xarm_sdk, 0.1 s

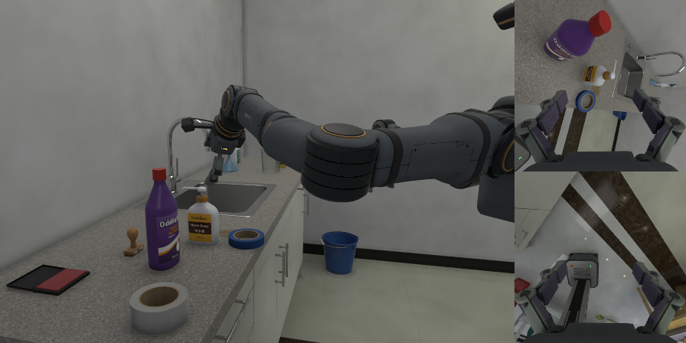R 641 -216 104, 0 0 -100, 0 -100 0, 106. L 590 496 281, 74 2 -67, 65 -29 70, 106. Camera -251 858 448, 84 -51 -20, -52 -86 0
right.set_servo_cartesian([641.5, -215.7, 103.9, 179.9, 0.1, -0.1])
right.set_gripper_position(850)
left.set_servo_cartesian([589.6, 496.2, 281.4, 133.7, -13.1, 79.2])
left.set_gripper_position(850)

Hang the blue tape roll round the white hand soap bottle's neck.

right.set_servo_cartesian([641.1, -215.9, 103.9, 179.9, 0.0, -0.1])
left.set_servo_cartesian([637.8, 438.1, 277.1, 122.7, -38.9, 64.3])
